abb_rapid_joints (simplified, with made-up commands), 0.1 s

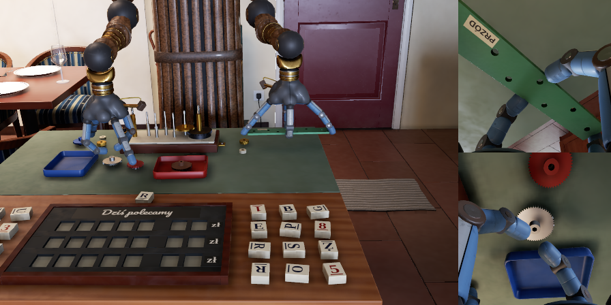R joints 1 13 0 74 0 -86 54, 637 -244 803, 0 0 -100, 58 -82 0, 21, tips 0 -20 162, 146 0 158, 0 20 162, -146 0 158. L joints -10 1 18 88 0 -90 -12, 544 296 804, 0 0 -100, -100 8 0, 35, tips 0 30 163, 139 0 164, 0 -25 163, -137 0 164. Torso joints 600. Base. Camera 2003 87 1337, -93 1 -37, 3 100 -3
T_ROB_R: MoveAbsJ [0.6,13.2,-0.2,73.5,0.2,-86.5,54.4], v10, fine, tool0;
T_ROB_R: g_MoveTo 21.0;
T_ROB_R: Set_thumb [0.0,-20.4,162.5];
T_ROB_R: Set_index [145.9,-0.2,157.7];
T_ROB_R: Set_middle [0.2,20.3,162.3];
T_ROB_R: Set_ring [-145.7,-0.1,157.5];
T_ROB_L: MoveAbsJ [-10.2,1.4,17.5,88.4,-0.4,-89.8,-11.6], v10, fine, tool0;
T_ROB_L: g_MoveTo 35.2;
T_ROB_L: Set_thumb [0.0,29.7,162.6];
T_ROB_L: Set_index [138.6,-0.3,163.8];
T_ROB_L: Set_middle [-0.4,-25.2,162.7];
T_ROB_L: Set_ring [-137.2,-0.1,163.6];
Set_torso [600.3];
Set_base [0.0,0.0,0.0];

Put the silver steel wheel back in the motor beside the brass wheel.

T_ROB_R: MoveAbsJ [0.5,13.9,-0.2,69.6,0.2,-83.2,54.4], v200, fine, tool0;
T_ROB_R: g_MoveTo 21.1;
T_ROB_R: Set_thumb [0.0,-20.2,162.4];
T_ROB_R: Set_index [145.4,-0.2,158.7];
T_ROB_R: Set_middle [0.2,20.4,162.3];
T_ROB_R: Set_ring [-145.3,-0.1,158.2];
T_ROB_L: MoveAbsJ [-10.2,1.4,17.5,88.5,-0.4,-89.9,-11.6], v10, fine, tool0;
T_ROB_L: g_MoveTo 20.3;
T_ROB_L: Set_thumb [0.0,14.6,152.6];
T_ROB_L: Set_index [130.8,-0.3,169.6];
T_ROB_L: Set_middle [-1.0,-0.2,143.7];
T_ROB_L: Set_ring [-129.8,0.0,168.8];
Set_base [0.1,0.1,0.0];
